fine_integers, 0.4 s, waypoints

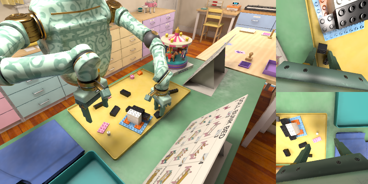R 498 -209 198, 0 1 -100, 22 -98 -1, 79. L 580 79 43, 0 0 -100, -95 32 0, 39. Base. Camera 883 -386 598, -55 56 -62, 72 69 -1
49844,-20945,19750,-31151,-3488,60,7863,57952,7862,4268,18216,-25516,10,3869,0,0,0

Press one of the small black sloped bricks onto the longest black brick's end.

49810,-20929,19775,-31138,-3358,85,7863,57967,7747,3309,18309,-25459,19,3869,51,-1,0
